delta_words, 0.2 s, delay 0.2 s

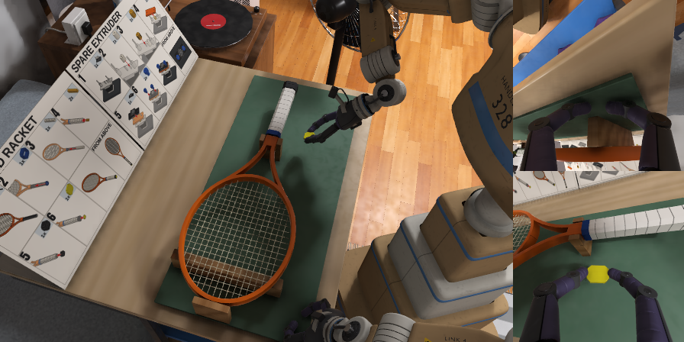R 152 897 759, -73 68 2, 26 25 93, 29, tips 0 -24 146, 0 22 146. L 95 965 287, -40 82 42, -73 0 -69, 18, tips 0 18 130, 0 -17 131. Base. Camera 975, 0 82 58, 100 0 0

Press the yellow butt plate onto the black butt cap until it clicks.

R right 15 up 9 away 41 tipnear 14 cw 7 tipright 6 close 15t500509498i500487496 L right 1 down 5 tipaway 0 close 1t500499500i500500503 B500500500
